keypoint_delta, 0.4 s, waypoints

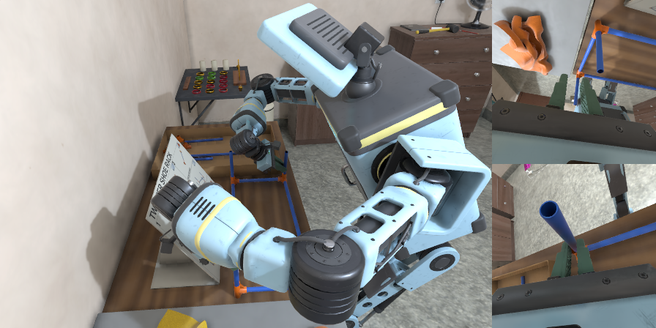R 116 670 983, 69 68 25, 0 34 -94, 11. L -46 570 474, 49 87 2, -4 -1 100, 22. Base. Camera 770, -2 55 83, 100 3 0

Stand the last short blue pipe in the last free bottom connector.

R501501513499505492499497512 L500500500 B500500500
